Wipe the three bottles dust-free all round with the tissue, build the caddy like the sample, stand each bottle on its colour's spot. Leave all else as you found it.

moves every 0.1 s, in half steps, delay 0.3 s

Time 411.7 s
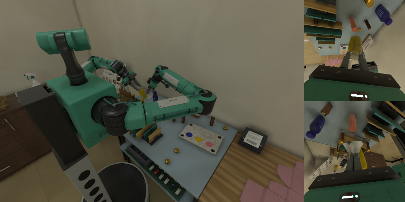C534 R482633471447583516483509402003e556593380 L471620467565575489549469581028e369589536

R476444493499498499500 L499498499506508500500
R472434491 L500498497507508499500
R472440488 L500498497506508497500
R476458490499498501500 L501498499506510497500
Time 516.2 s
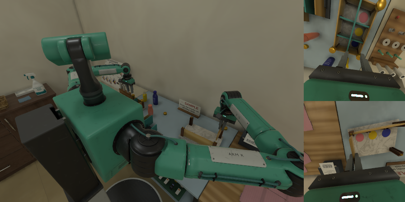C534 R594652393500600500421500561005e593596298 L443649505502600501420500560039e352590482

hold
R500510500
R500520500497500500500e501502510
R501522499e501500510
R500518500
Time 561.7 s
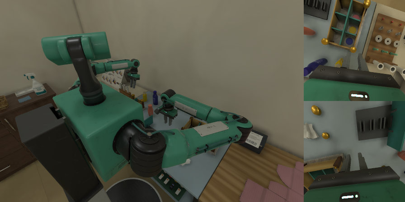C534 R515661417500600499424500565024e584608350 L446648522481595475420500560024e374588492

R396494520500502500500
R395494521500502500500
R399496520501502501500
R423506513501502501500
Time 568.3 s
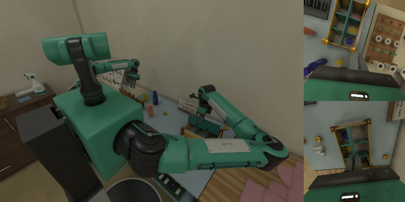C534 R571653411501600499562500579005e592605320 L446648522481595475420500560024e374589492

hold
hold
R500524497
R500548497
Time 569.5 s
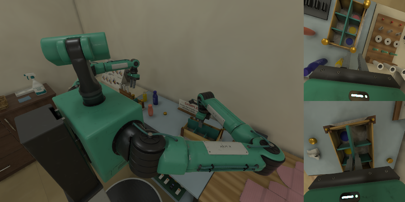C534 R571663410501600500562500579005e592609319 L445648522481595475420500560024e374589492

R497502500
R497502500
hold
R501504496
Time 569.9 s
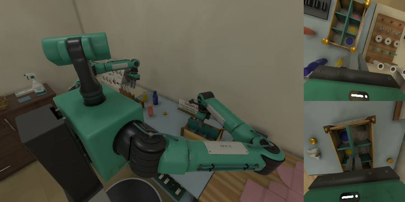C534 R571663411500600499562501579005e592609320 L446648522481595475420500560024e374589492

R504504493
hold
R501506496
R500508497
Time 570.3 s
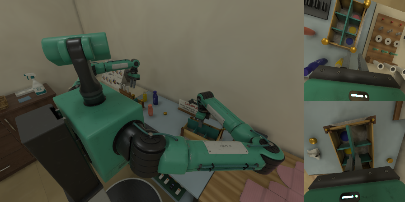C534 R571663411501600499562500579005e592609320 L446648522481595475420500560024e374589492

R499512499
R499514499
hold
hold
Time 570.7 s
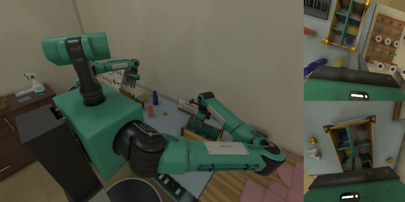C534 R571663410500600500562500579005e592609319 L446648522481595475420500560024e374589492

R500486497
R500460497
R500442497
R497444494
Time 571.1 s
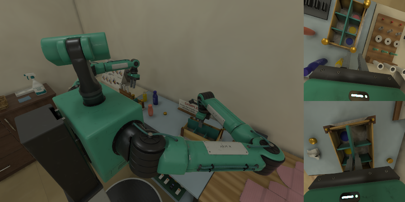C534 R571663410500600499562500579005e592610319 L446648522481595475420500560024e374589492

R497458497
R500470497
R501480499
R500486497
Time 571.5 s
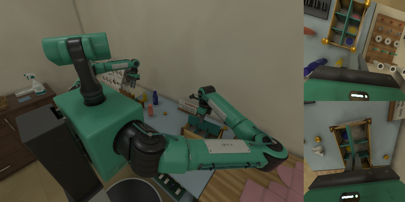C534 R571652410501600499562500579005e592606320 L446648522481595475420500560024e374589492

hold
R500496497
hold
hold
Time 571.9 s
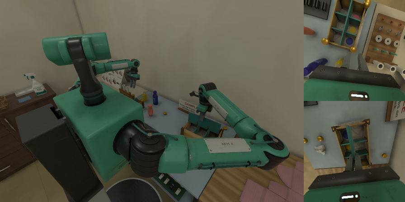C534 R571649410501600499562500579005e592604320 L446648522481595475420500560024e374589492

R499498499
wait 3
R499512499
R499526499500498500500
R500528497
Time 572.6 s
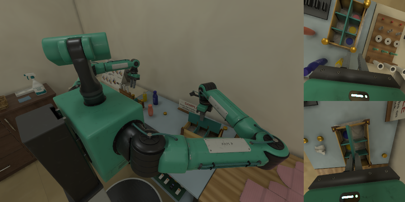C534 R571649411501600499562500579005e593603320 L446648522481595475420500560024e374589492

R500520497
R500514497
R499512499
R499508499
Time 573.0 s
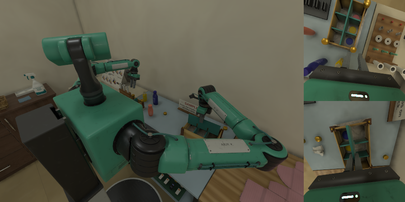C534 R571654411501600499561500579005e592605320 L446648522481595475420500560024e374589492

hold
R500498497
hold
R500502497
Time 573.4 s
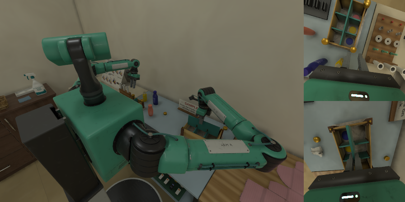C534 R571656411501600499561500579005e592607320 L446648522481595475420500560024e374589492

R500524497e499506501
R500546497e497512503
R500542497
R500526497
R500516497
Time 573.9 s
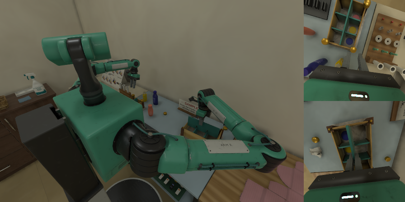C534 R571660411501600499561500579005e592607320 L446648522481595475420500560024e374589492

hold
hold
hold
R499510499
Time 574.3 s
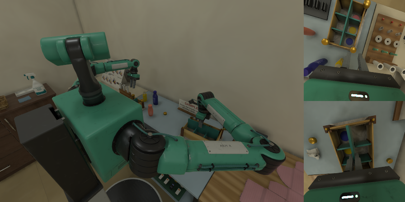C534 R571663411501600500561500579005e592609319 L445648522481595475420500560024e374589492

R500506497
R503504497
L500496497
R501504496
hold
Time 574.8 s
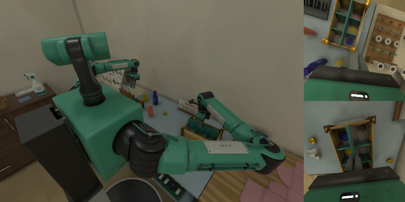C534 R571663411501600499561500579005e592609320 L446648522481595475420500560024e374589492

R499506499
R496506501
R496506501
R497508500
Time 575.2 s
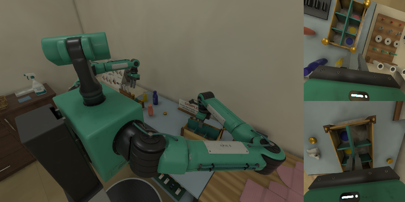C534 R571663411500600499561500579005e592609319 L446648522481595475420500560024e374589492

R499512499
R500516497
hold
R500516497
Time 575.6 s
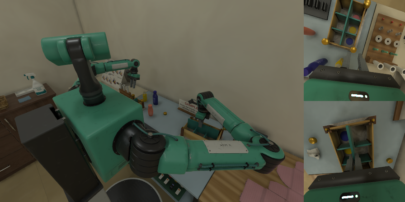C534 R571663411501600499561500579005e592609320 L446648522481595475420500560024e374589492

hold
hold
R500488497
R500462497
R499444499
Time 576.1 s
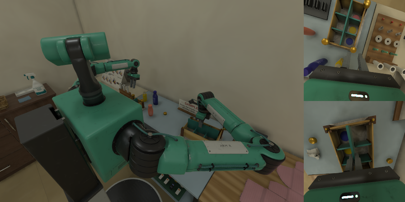C534 R571663411501600499561500579005e592609320 L446648522481595475420500560024e374589492

R497446497
R499458496
R500470497
R500480497
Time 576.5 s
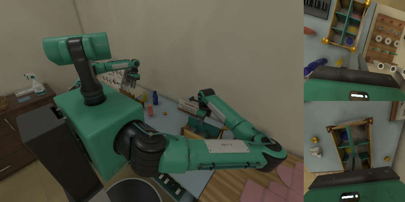C534 R571657411501600499561500579005e592606320 L446648522481595475420500560024e374589492

R500486497
hold
R500496497
hold
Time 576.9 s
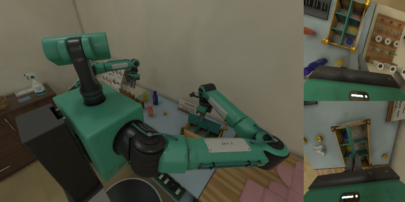C534 R571650411501600499561500579005e593603320 L446648522481595475420500560024e374589492

hold
hold
R499512499
R499524499499502499500
R500524497
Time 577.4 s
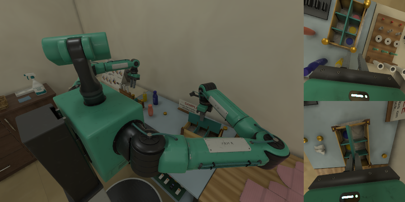C534 R571649411501600499561500579005e593603320 L446648522481595475420500560024e374589492

R501518499
R500514497
R499514496
R500508497
